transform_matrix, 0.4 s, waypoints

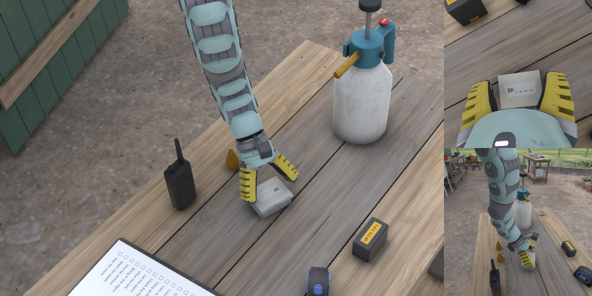R 314 -281 913, 24 -53 -81, -90 -43 1, 72. Camera 239 -1059 1861, -1 69 -72, 99 -9 -10
matrix: 0.351 -0.905 0.242 0.314 -0.736 -0.426 -0.526 -0.281 0.580 0.006 -0.815 0.913; gripper: 0.072

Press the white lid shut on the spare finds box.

matrix: 0.349 -0.905 0.244 0.314 -0.735 -0.426 -0.528 -0.281 0.581 0.005 -0.814 0.913; gripper: 0.045
